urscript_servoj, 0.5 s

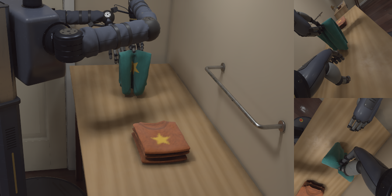R joints 94 12 -87 75 93 -107 3, 503 -70 224, -38 -66 -65, 33 56 -76, 0, tips 14 37 125, 22 50 126, 6 50 125, -13 47 121, -27 49 110. L joints 67 38 -68 78 110 -77 -71, 545 129 109, -2 -9 -100, 23 97 -9, 60, tips 15 -9 124, 21 -84 125, 4 -84 125, -12 -85 122, -28 -87 109. Torso joints 661. Camera -617 -1355 864, 62 64 -46, 75 -66 7
servoj([1.6397, 0.2091, -1.5206, 1.3008, 1.6274, -1.8657, 0.0520]) # right
rq_move(255) # right
set_thumb([0.014, 0.037, 0.125]) # right
set_index([0.022, 0.050, 0.126]) # right
set_middle([0.006, 0.050, 0.125]) # right
set_ring([-0.013, 0.047, 0.121]) # right
set_little([-0.027, 0.049, 0.110]) # right
servoj([1.1731, 0.6573, -1.1873, 1.3583, 1.9262, -1.3440, -1.2330]) # left
rq_move(95) # left
set_thumb([0.015, -0.009, 0.124]) # left
set_index([0.021, -0.084, 0.125]) # left
set_middle([0.004, -0.084, 0.125]) # left
set_ring([-0.012, -0.085, 0.122]) # left
set_little([-0.028, -0.087, 0.109]) # left
set_torso([0.661])

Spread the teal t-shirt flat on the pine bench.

servoj([1.6883, 0.1823, -1.5733, 1.2598, 1.6794, -1.8773, 0.0380]) # right
set_thumb([0.022, 0.084, 0.097]) # right
set_index([0.018, 0.023, 0.110]) # right
set_middle([0.005, 0.037, 0.118]) # right
set_ring([-0.013, 0.048, 0.122]) # right
rq_move(97) # left
set_index([0.021, -0.085, 0.125]) # left
set_ring([-0.012, -0.085, 0.121]) # left
set_little([-0.027, -0.087, 0.110]) # left
set_torso([0.660])
